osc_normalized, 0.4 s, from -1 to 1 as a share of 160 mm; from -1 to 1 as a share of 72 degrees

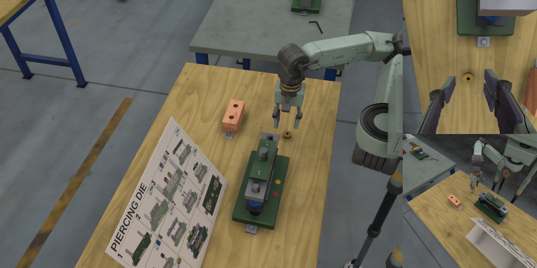R 483 -157 100, 0 1 -100, 100 0 0, 50. Base. Camera 392 777 1048, 27 -63 -73, -95 -30 -8

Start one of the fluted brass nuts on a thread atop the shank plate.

[-0.023, -0.138, -0.290, 0.002, 0.001, 0.003, 0.17, 0.000, 0.000, 0.000]
